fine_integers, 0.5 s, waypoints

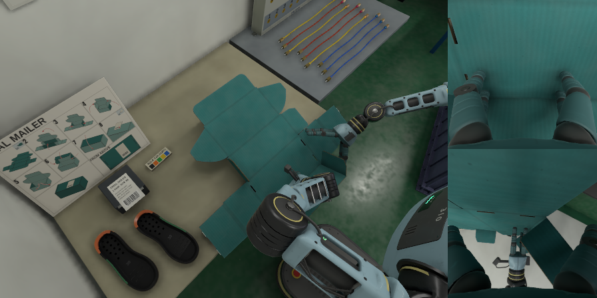R 404 -150 838, 21 78 -59, -88 -11 -46, 112, tips 18 -95 112, 19 94 113, -19 94 113, -19 -95 112. L 411 47 810, 42 0 -91, 0 -100 0, 112, tips 19 66 131, 19 -66 131, -19 -66 131, -19 66 131. Base. Camera 325 432 1722, 35 -33 -88, -70 -72 -1
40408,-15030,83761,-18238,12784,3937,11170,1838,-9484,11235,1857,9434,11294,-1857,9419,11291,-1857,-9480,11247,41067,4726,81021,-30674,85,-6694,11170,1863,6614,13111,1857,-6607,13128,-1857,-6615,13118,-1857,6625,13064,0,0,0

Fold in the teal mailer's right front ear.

41486,-11379,84121,-18327,12651,3955,11170,1835,-9482,11238,1857,9441,11292,-1857,9416,11210,-1857,-9520,11181,41328,4770,80583,-30703,63,-6652,9966,1842,6419,13150,1857,-6243,13273,-1857,-6174,13288,-1857,6486,13178,-4,-15,-7
